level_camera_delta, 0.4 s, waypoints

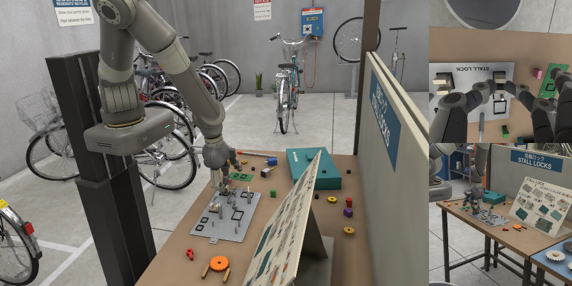R -24 553 959, 8 99 14, 35 -16 92, 11, tips 0 -19 176, 30 96 176, 0 16 178, -30 103 173. Base. Camera 599, -4 38 93, 99 10 0

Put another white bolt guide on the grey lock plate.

R498503498500500500489t500505498i500500500m500490496r500506496 B500500500
